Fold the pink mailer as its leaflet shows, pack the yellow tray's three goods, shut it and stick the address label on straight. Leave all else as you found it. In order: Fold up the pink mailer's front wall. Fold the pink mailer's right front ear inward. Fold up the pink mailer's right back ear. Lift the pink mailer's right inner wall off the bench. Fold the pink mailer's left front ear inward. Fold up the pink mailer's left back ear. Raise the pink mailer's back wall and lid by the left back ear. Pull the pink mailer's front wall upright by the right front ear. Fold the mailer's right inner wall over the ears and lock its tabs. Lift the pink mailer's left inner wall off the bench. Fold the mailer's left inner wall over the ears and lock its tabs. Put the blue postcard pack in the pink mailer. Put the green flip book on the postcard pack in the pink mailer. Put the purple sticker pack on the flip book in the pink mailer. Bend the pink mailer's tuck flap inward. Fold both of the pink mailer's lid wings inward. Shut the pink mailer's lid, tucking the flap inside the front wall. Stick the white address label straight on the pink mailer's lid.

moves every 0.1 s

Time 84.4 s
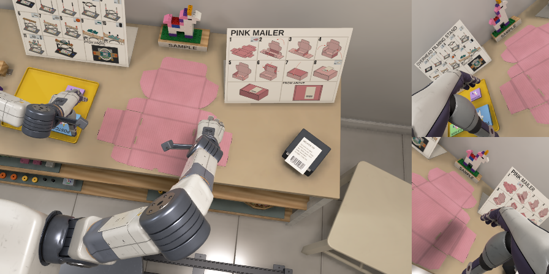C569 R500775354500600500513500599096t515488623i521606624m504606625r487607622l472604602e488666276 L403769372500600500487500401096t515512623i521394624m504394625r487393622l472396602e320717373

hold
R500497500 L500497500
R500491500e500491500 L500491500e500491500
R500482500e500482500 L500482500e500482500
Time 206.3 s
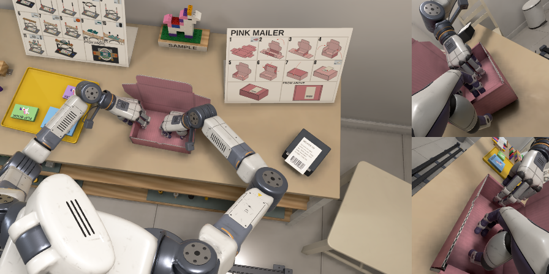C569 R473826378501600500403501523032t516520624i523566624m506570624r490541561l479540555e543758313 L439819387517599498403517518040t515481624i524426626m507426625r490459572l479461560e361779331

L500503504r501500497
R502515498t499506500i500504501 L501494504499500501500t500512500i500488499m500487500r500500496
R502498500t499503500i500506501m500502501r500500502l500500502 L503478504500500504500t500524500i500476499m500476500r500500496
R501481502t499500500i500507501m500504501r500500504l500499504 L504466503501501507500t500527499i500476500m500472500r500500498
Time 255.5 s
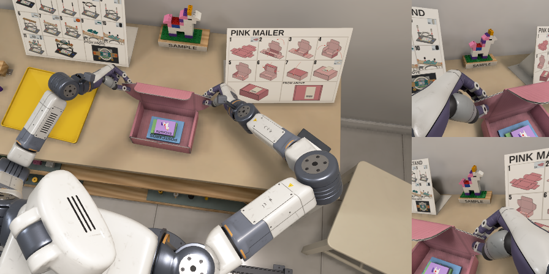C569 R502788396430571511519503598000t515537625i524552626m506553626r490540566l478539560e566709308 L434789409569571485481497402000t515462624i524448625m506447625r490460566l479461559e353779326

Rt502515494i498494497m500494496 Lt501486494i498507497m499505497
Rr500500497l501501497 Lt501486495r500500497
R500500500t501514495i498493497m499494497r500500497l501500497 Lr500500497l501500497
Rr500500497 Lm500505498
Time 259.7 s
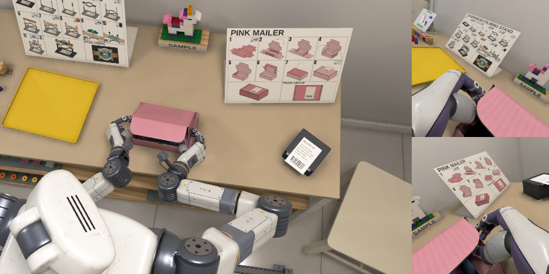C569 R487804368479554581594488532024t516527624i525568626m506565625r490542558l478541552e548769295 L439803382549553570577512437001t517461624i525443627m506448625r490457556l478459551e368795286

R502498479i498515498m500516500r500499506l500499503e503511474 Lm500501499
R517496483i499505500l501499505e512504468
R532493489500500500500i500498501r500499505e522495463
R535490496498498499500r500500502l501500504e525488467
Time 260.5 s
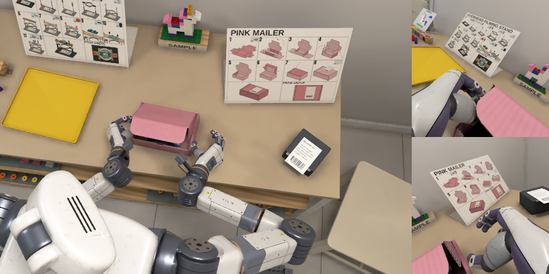C569 R500796364474563573589487543053t515513624i524581625m506581625r490540566l479539559e561762279 L439803382549553569577512437001t517462624i525444626m506448625r490457556l478459551e368795286

R498475521487486492500 Lm499504497
R496475521487486493500e509474523
R495477520487486493500e507474524
R492481518487486492500 Lm500502499
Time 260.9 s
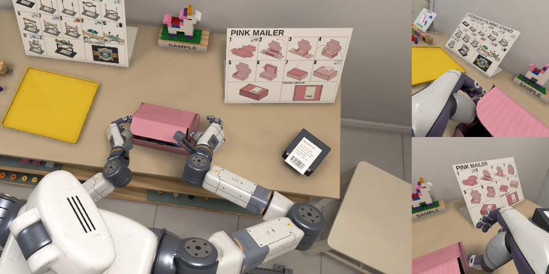C569 R498786372469578555578487562053t515513624i524581625m506581625r490540566l479539559e565752288 L439803382549553569577512437000t517462624i525444626m506450623r490457556l478459551e368795286

R488485514486486492500
R483489511486486492500
R478493507487486493500
R474498504487486493500
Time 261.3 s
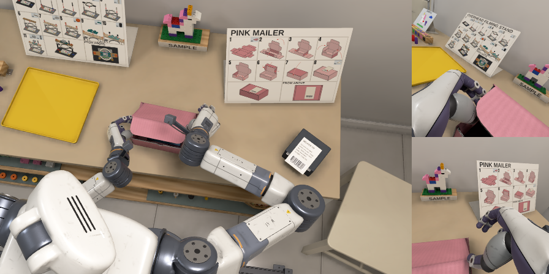C569 R492782375470589533563492578053t515513624i524581625m506581625r490540566l479539559e563747299 L439803382549553569577512437000t517462624i525444626m506449623r490457556l478459551e368795286

R472501501487486492500e485491531
R470503500486486492500
R470503500487486492500
R469503500487486493500 Lt496488496m500501500
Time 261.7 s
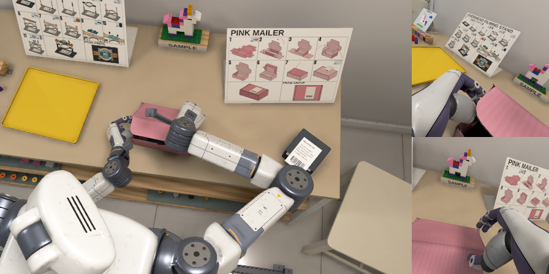C569 R480783375476597510546502589053t515513624i524581625m506581625r490540566l479539559e555744311 L439803382549553569577512437000t517462624i525444626m506449623r490457556l478459551e368795286

R469503500487486493500
R468503500486486493500
R468504500487486492500e470490530
R470505500488486492500
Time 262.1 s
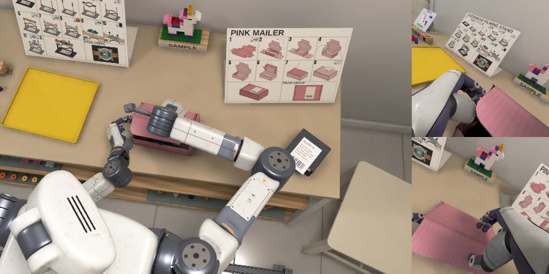C569 R468784373487598488528515595053t515513624i524581625m506581625r490540566l479539559e544741323 L439803382549553569577512437000t517462624i525444626m506449624r490457556l478459551e368795286

R473507500490487493500
R479512502499493494500
R484515503508497496500
R492511502509500498500
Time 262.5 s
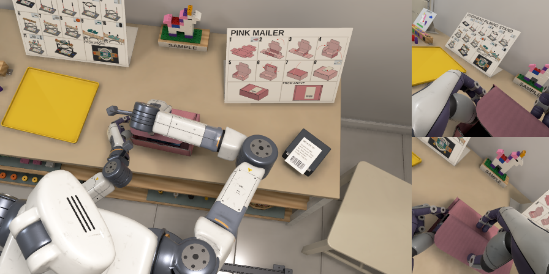C569 R459788374498599484518516597053t515513624i524581625m506581625r490540566l479539559e535741329 L439803382549553569577512437000t517462624i525444626m506449624r490457556l478459551e368795286

hold
Lm501500500
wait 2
Lt498494498i498507498
Rm500499501 Lt500499500i500501500
Ri500500501 L501502499t500502500i500498500m500498500
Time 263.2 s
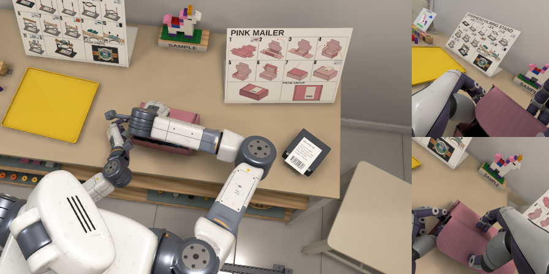C569 R458789374498599488519512597053t515513624i524581625m506581625r490540566l479539559e534742329 L439803382549553569577512437002t517463624i526444627m507449624r490457556l478459551e368795286

L500502497t500504500i500496500m499496500
L499502490t499509500i501491499m499489501r500501502l500501501
R500501500i500500499 L497501483t499508500i499490499m500490501r500503503l501503503
Rm501500500 L494500478t499504500i498495499m500492501r500502506l501502505
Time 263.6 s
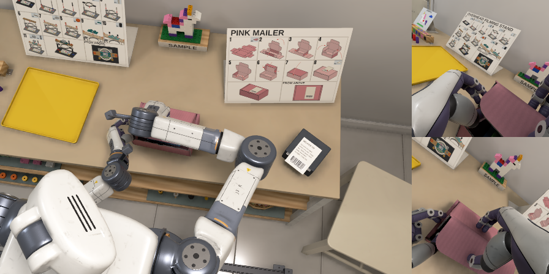C569 R458789374498599488519512597053t515513624i524581626m506581626r490540566l479539559e534742329 L438804378549554568576512436018t516470625i526435626m506440625r490458557l478460552e366795283

L490498480i498500500r500501504
L479496491i499502500l500500502
L468494502r500500502l500499503e469490499
Rt499500500m500499499 L465494511500502501500r500500502e464488507
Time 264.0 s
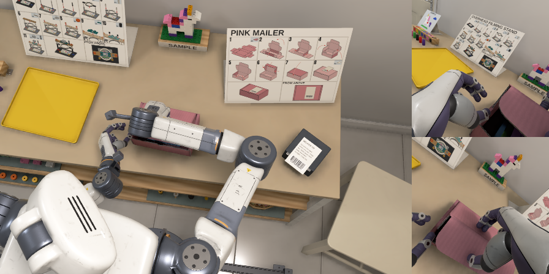C569 R458789374498599488519512597053t515513624i524581625m507581626r490540566l479539559e534742329 L430802373549554569576512436021t515471624i524435626m506436625r490459562l478461556e358792278

L470495516500505502500i500501500r500500502e465486513
Rm499499499 L481497523499511503500r500500502l500500502e466485523
L492499528498516505500r500500502e467483534
Rm499499500 L498500532498518506500r500500502e470481541
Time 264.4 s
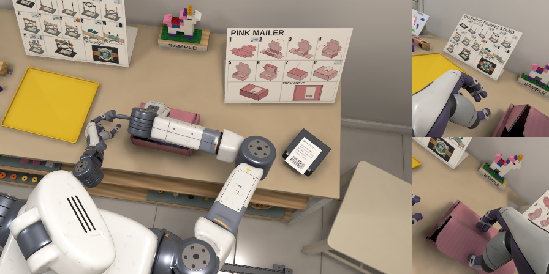C569 R458789374498599488519512597053t515513624i524581625m506581625r490540566l479539559e534742329 L422801381556557560566514426020t515471624i524436626m506436625r490460565l478460559e344786287

L499501533498519507500e472477542
Rt500500501 L500501534498520507500e474474543
L500501533498519506500e477472544
Rm500500501 L501501532498519506500
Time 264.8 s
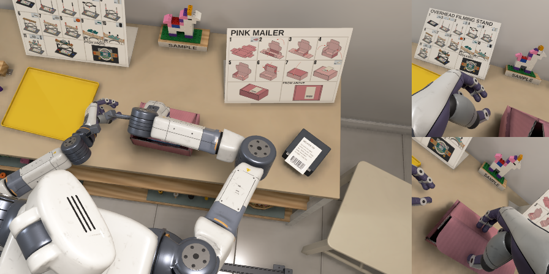C569 R458789374498599488519512597053t515513625i524581625m506581625r490540566l479539559e534742329 L423802394564564543542517411020t515471624i524436626m506436625r490460566l478460560e334776304

L504502531498519507500
L508504529498520507500
Rt500500499 L513507526498520506500
Rm501500500 L517509523498519506500
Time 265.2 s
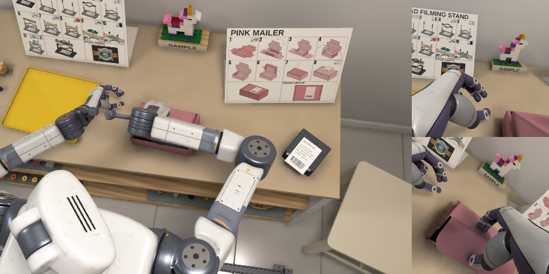C569 R458789374498599488519512597053t515513625i524581625m506581626r490540566l479539559e534742329 L426804405567571523515517403020t515471624i524436626m506436625r490460566l478460560e331765321

L521511521498519506500
L523512520498519506500
L523512519498519506500
L521510516498517506500
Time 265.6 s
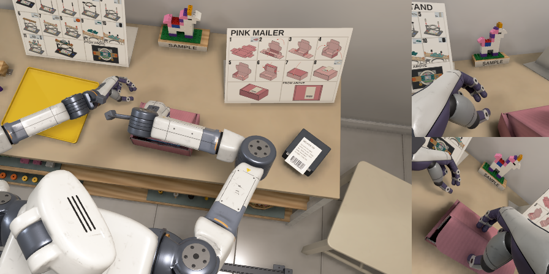C569 R458789374498599488519512597054t515513624i524581625m507581626r490540566l479539559e534742329 L434809413565576503487515402020t515471624i524436626m506436625r490460566l478460560e336754340

L519508512499515505500
Rm500499499 L518507508499514505500
L518506504499513504500
Rm499499499 L516506503499511504500
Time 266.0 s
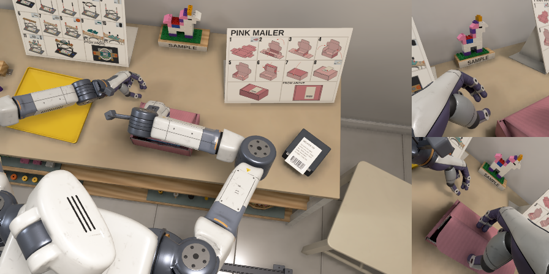C569 R458789374498599488519512597053t515512624i524581625m507581625r490540566l479539559e534742329 L442812416559580490467512407020t515471624i524436626m506436625r490460566l478460560e347737356

L515507501498510504500
R500500500 L518507499498513506500e555457527
L523508496498517507500
Rm500500501 L527510492498519507500e560482513
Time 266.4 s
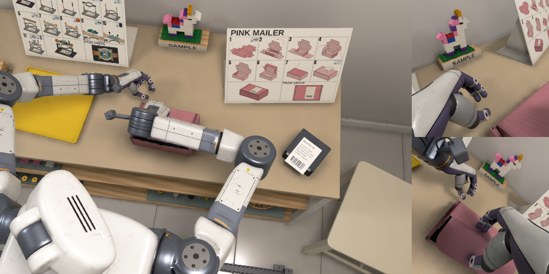C569 R458790374498599488519512597053t515512624i524581625m506581625r490540566l479539559e534742329 L449815416551583478450508414020t515471624i524436626m506436625r490460566l478460560e369720368

L529509492498519507500e554494507
L525509490498516507500e539504503
Rt501501500 L520507489499513505500e528505501
L511505489499508503500e512504500
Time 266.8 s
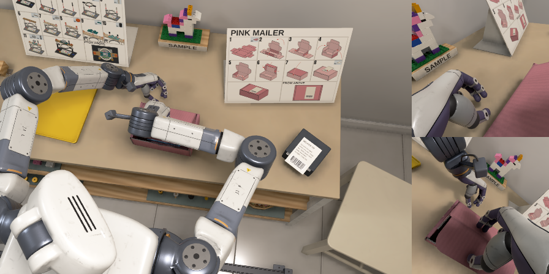C569 R458789374498599488519512597054t515512624i524581625m506581625r490540566l479539559e534742329 L459818412537586466431501428020t515471624i524436626m506436625r490460566l478460560e386720369

L504502489e499501500
Rm501500500 L499500492500501500500e492500500
Rt500501501 L498500496
hold
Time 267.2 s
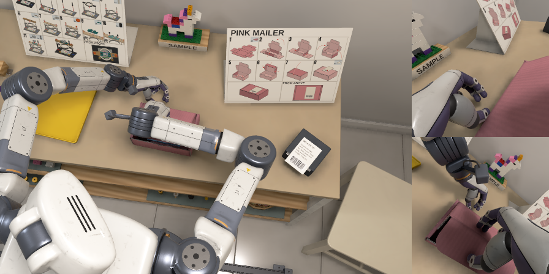C569 R458789374498599488519512597053t515513624i524581625m507581626r490540566l479539559e534742329 L460818409535587464428500431019t515470624i524436626m506436625r490460566l478460560e385720369

hold
hold
Rm499500500 Lt500501500
Rt500498500i500502501m499502500
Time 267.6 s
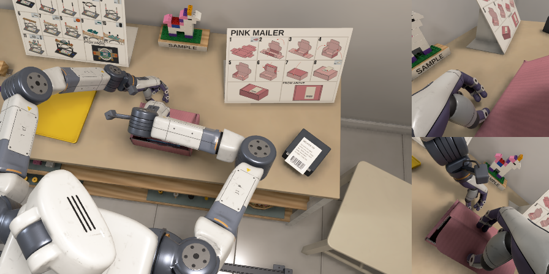C569 R458789374498599488519512597053t515513625i524581625m506581626r490540566l479539559e534742329 L460818409535587464428500431019t515470624i524436626m506436625r490460566l478460560e385720369

R500504497505500499500 L502500498500501500500
R500508493512501498500t500497499i500501500 L504500495500502500500
R500512491517502497500 L504500495500502500500
R500513494519502496500
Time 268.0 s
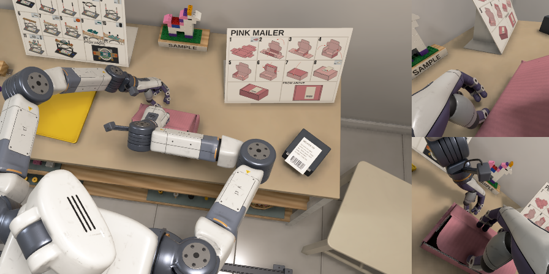C569 R458793372501600505520495598057t515510624i524583625m506583625r490540566l479539559e535744328 L461818407534587463426500432019t514470624i524436626m506436625r490460566l478460560e386720369

R500515499516501496500e497510497 L500500499
R500516504513500497500e497507498
R502518509506500499500 Lt501502501
R503519512500500500500t501501500
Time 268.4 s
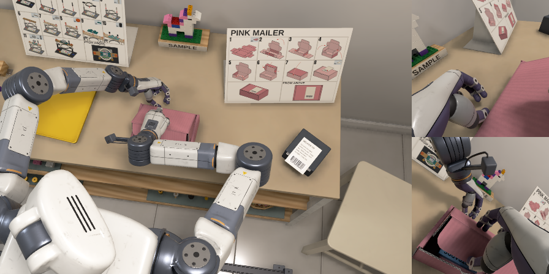C569 R459799375504598518520482596060t515508624i524583625m506583625r490540566l479539559e534748327 L461818407534587463426500432019t514470624i524436626m506436625r490460566l478460560e386720369

R503517510
R501515504502500500500t501503500 Lt502502500
R500513498505500499500t501505500 Lt502502500
R499511495506500499500t501504501m501500500
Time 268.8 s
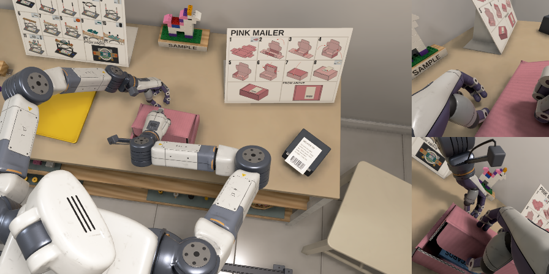C569 R459803376504598521520478595062t515507624i524583625m506585625r490540566l479539559e533750325 L461818407534587463426500432019t514470624i524436626m506436625r490460566l478460560e386720369

R499510494504500499500t500508500i500497500m500497499
R499509493500500500500t500510500i500495500m500494499r500500498l500501498 Lt502503501
R498508492493500501500r500500497e500500501
R498506491486500503500l500500498e501496502
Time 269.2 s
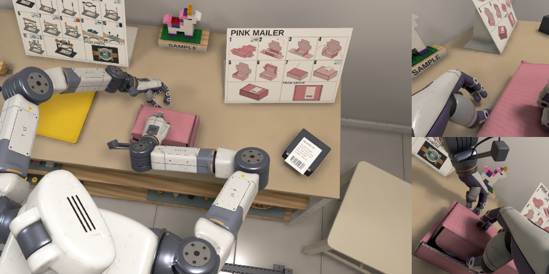C569 R458806373504598519520480596061t515509624i524584625m506587625r490540564l479540558e533752325 L461818407534587463426500432021t516472625i524436626m506436625r490460566l478460560e386720369

R498507492482500504500i499495500m500492500r500500498l500500498
R499510494481500504500t501508500m500493500 Lt499499499
R499513496485500503500t501509500i499495500r500501498 Lt499498499
R500512498490500502500t500510500i500495500m500493500r500501498l501501498
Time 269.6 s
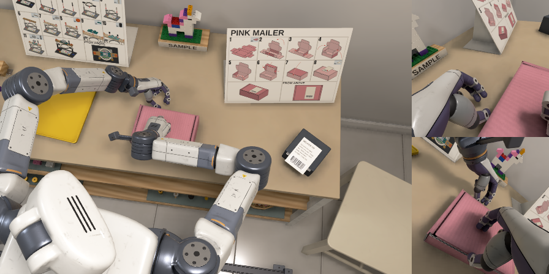C569 R458809371500600498521502598049t516517624i523579625m506582625r490541562l478540556e533751325 L461818407534587463426500432020t515471624i524436626m506436625r490460566l478460560e385720369

R500509499494500501500t500504500i500499500m500496500r500501498
Rt499493500i501504500m500503500r499501503l500500503
Ri500506500l500500503
Ri500506500m500505500
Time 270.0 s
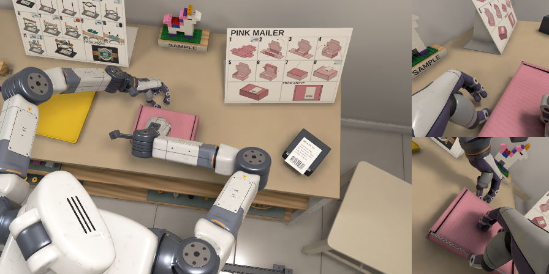C569 R458810370499600495521505598053t515513624i523580625m506581625r490542564l479540558e533751325 L461818407534587463426500432020t515471624i524436626m506436625r490460566l478460560e385720369

Rt500497500i501506501m500504501r500500502l500500501
Rr500499501
Ri501506501m500503501l500499501
Rr500499501 L500501501
Ri501507500 L500502502
Rl501500501
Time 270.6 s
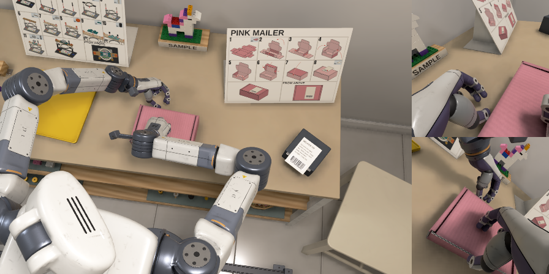C569 R458810370499600496521505598056t515511624i523581626m506583625r490541566l478539559e533751325 L461818407534587463426500432020t515471624i524436626m506436625r490460566l478460560e385720369

hold
Ri501507500
hold
R501500501t500509500i500494500m500493500 L500499503t500496500i500507500m500505500e498501500
R501490501t500512500i500489500m500488500 L499495509e498501500
R501478501t500512500m500488500 L496489514t500496500i500507499m500505500e495498500
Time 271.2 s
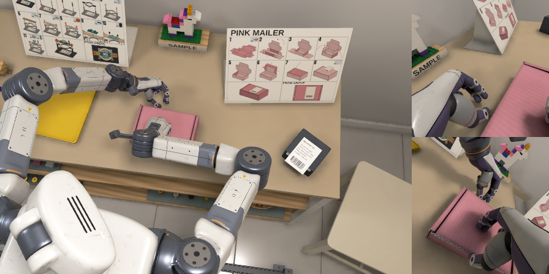C569 R458809370499600495521505598045t515518624i524578626m506577625r490541566l479539560e533751325 L461818408534587463426500432013t515468624i524441626m506440625r490460566l478460560e385720369

R503471501t500502500i500499500m500499500 L488478512t500496500i500507499m500505500e486489501
R508474500502500500500t501513497i499494498m500494498r500500498l500500498 L480469507t500496500i500506500m500505500e475478500
R514480499508500499500t501500500i500498500m500499500r500499500l500499500 L476462505t500496500i499505500m500505500e469472498
R520485498514500497500t501512497i499491498m500492498r500500499l500500499 L475462503t500496500m500505500e468474497
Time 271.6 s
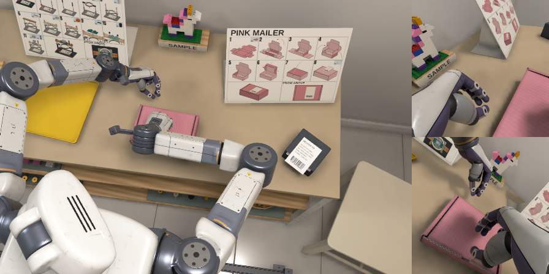C569 R461798371499600499521501598027t515528623i523570625m506570624r490540565l479539559e537746325 L454807412534587464427500432002t516464624i524448626m506445625r490460566l478460560e377713369

R525489498516500496500t500496501i500501501m500501501r500500501l500500501 L476462503t499496500m500504500e469475495
R528491499517500496500t500510498i500496499m500495499r500500499l500500499 L479468502t499496500i500501500e473480494
R529492499517500496500t499494502i501502501m500502501r500500501l500500501 L487480501t500496500e484488496
R526494499515500497500 Lt501495498i500503499m500503498e493497498
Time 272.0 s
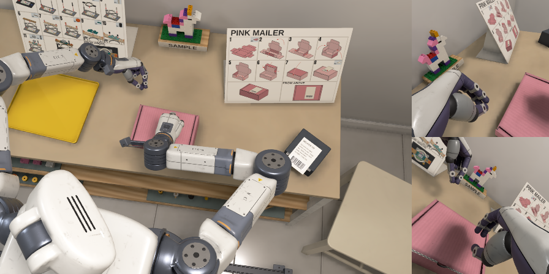C569 R472794371505597523520477595021t515532623i523567625m506567624r490540565l478539559e546744320 L446794413534587464427500432000t515460625i524449626m506449626r490460566l478460560e366705367

R515497499508500498500m500502501 Lt502482493i498509496m499509495r500500498l501500498
R506499500503500499500t500497500 Lt503472486i496514493m499514492r500500497
Lt502481492i497509496m499509495l501499497
Lt501491497i498504498m500504498r500500497
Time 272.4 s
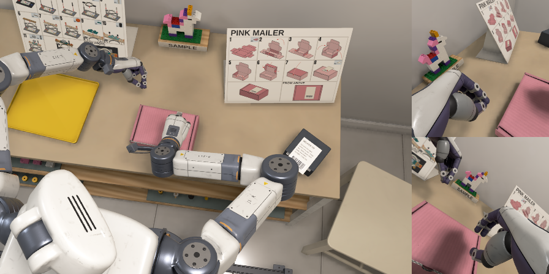C569 R476793371506595530520469593030t515525624i524569625m506569625r490540566l478539560e550744317 L446794413534587463426500432000t515455623i524451625m505452624r490460563l479460557e366705367

L500500500t500501500i499500500m501499501r500500497l501500498
Li500501500l500500498
Li500501500r500500497l500500498
L500500500r500499498
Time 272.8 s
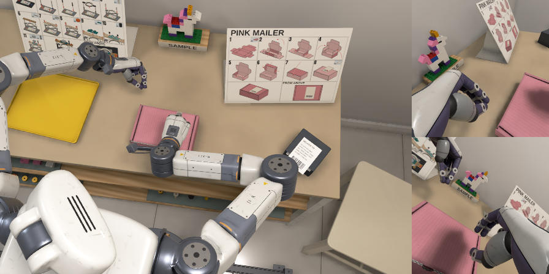C569 R476793371506595530520469593030t515524624i524569625m506569625r490540566l478539560e549744317 L446794413534587463426500432000t515458624i524450625m506450625r490460560l479460554e366705367

Lr500499499
L500499500r500499501
Li500502499
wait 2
R499500500 Ll500500501
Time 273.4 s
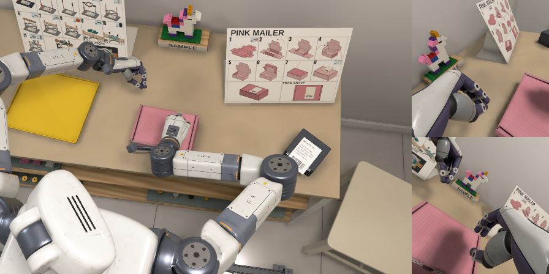C569 R476793371506595530520469593030t515524624i524569625m506569625r490540566l478539560e549744317 L446794413534587463426500432000t515458624i524450625m506450625r490459560l479460554e366705367

R497500500500500501500
R493499500500499503500
R489498501500498505500e498510496
R485496501501497507500e497516493
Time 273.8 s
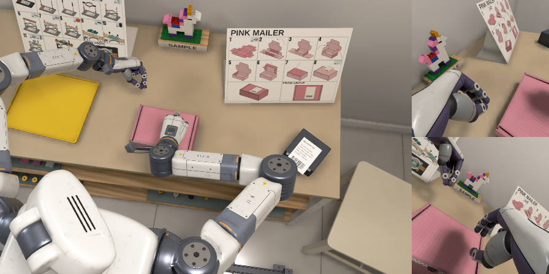C569 R473793371502595530520470593030t515524624i524569625m506569625r490540566l478539560e549746317 L446794413534587463426500432000t515458624i524450625m506450625r490458560l478460555e366705367

R483494501501497508500e497520490 Lm500501499
R482492502502497509500e496522488
R482490503502498511500e495526485
R483489504503498512500e494529482 Li499502500
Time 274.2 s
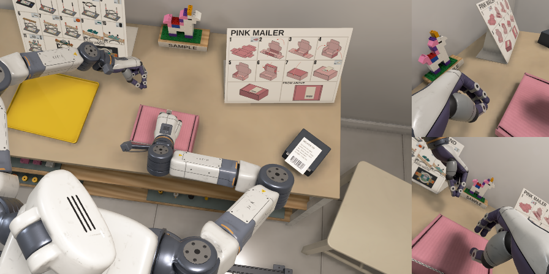C569 R466790372489594532520471594030t515524624i524569625m506569625r490540566l478539560e547755312 L446794413534587463426500432000t515458624i524450625m506450625r490458560l478460555e366705367

R487486506504498512500e493530479
R492485508505499512500e493532475
R499485509506501513500e492533471
R506486509506503512500e491533467 Lt500497499
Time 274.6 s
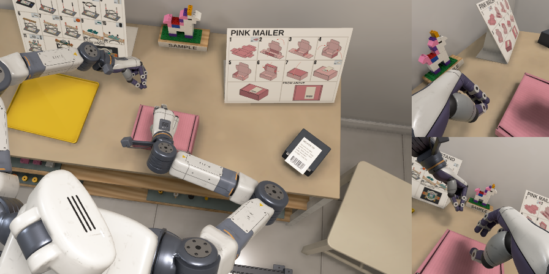C569 R461783375473589537524469592030t515524624i524569625m506569625r490540566l478539560e544767303 L446794413534587463426500432000t515459624i524451625m506450625r490458560l478460555e366705367

R515486510507505511500e490532463
R525489511508506509500e488531459
R536493509508508507500e488529455
R545497506507510505500e487526453
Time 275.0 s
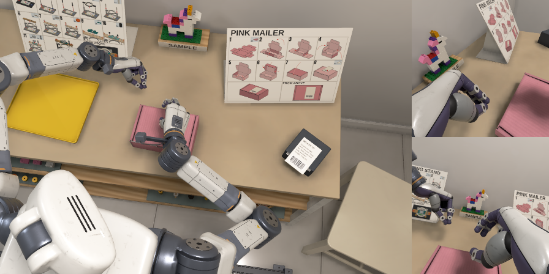C569 R470778380465581548535464586030t515524624i524569625m506569625r490540566l478539560e540779287 L446794413534587463426500432000t515459624i524451625m506450625r490458560l478460555e366705367

R554501503507512503500e487522451
R561506498506514500500e486519449
R568510492505515497500e486515447
R572513485504515494500e485511446
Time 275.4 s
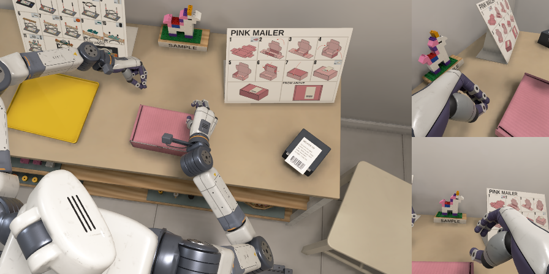C569 R495780380474576559550458576030t515524624i524569625m506569625r490540566l478539560e535787267 L446794413534587463426500432000t515459624i524451625m506450625r490458560l478460555e366705367

R574515478503515491500e486507446
R574517472501515489500e486503448
R573516466499514488500e486500450
R569515462498513487500e486497452
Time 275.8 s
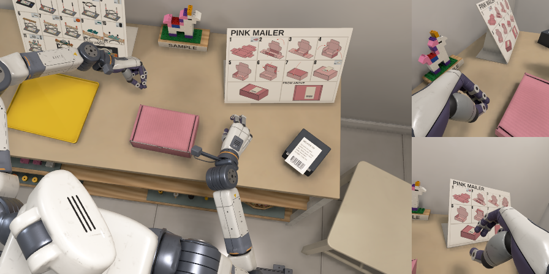C569 R525786369496577564558449564030t515524624i524569625m506569625r490540566l478539560e530788245 L446794413534587463426500432000t515459624i524451625m506450625r490458560l478460555e366705367

R564512459497512486500e487494456
R559510458496511485500e488492460
R553507459495509486500e489491464
R547505461495508487500
